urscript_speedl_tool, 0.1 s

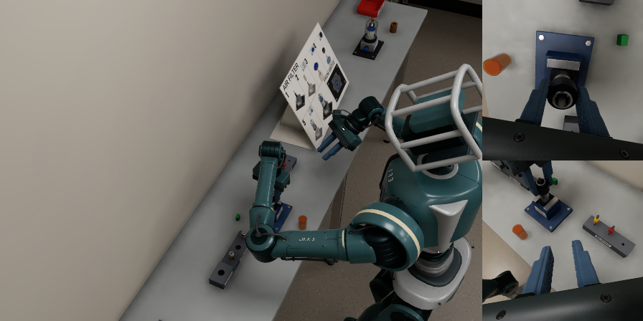R 207 1355 1269, -68 70 -21, -40 -11 91, 25. L 33 1441 1167, 0 100 0, -83 0 55, 34. Base. Camera 1549, -3 74 68, 100 5 0

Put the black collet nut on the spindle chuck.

speedl(in_tool([0.000, 0.000, 0.000, 0.00, 0.00, 0.00]), a=5) # right
rq_move(197) # right
speedl(in_tool([0.001, 0.000, 0.023, 0.00, 0.00, 0.00]), a=5) # left
rq_move(255) # left
set_base([0.000, 0.000, 0.00])
